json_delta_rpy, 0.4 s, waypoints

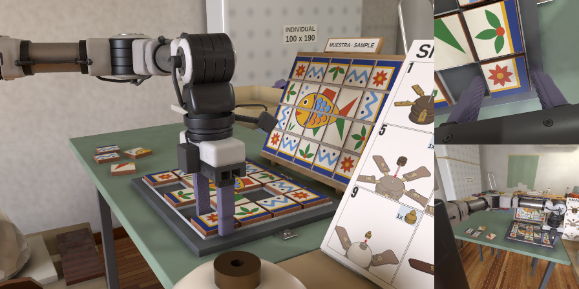R 503 -493 28, 0 0 -100, -18 -98 0, 60. Base. Camera 181 -928 285, 59 77 -26, 79 -62 -4

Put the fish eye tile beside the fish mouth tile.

{"arm": {"position": {"x": 6.2, "y": 27.5, "z": 31.3}, "rotation": {"roll": 0.0, "pitch": 0.0, "yaw": -5.2}}, "base": {"forward": -0.1, "left": 0.0, "turn_left": 0.0}}
